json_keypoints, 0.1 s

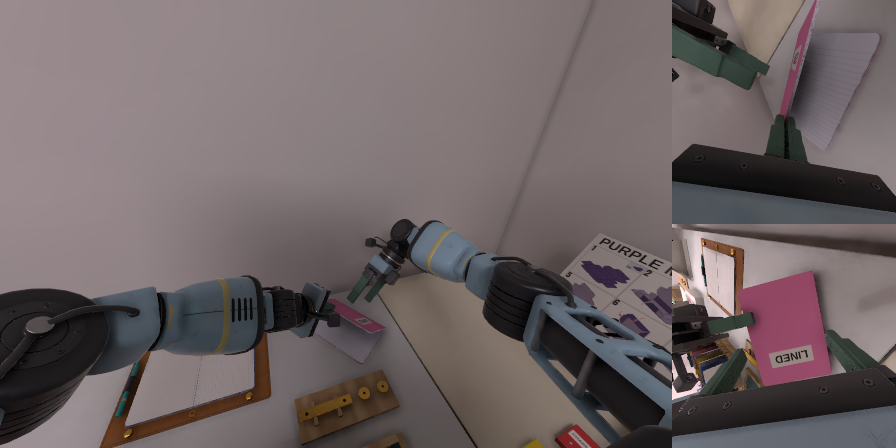R 617 -244 92, -14 66 -74, 44 -63 -64, 110. L 614 -152 85, 45 -62 -65, -38 53 -76, 2. Base. Camera 172 -28 596, 83 -27 -49, -31 -95 0
{"right": {"points": [633.9, -323.3, 180.5, 588.4, -203.7, 133.1, 646.3, -285.2, 50.0]}, "left": {"points": [560.6, -77.7, 162.4, 609.9, -146.0, 76.2, 618.4, -157.8, 93.4]}, "base": [0.0, 0.0, 0.000]}

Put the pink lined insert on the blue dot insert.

{"right": {"points": [639.1, -330.3, 208.2, 596.5, -214.9, 149.1, 658.6, -302.6, 76.0]}, "left": {"points": [553.1, -66.8, 196.8, 602.8, -136.2, 111.9, 610.3, -146.7, 127.2]}}
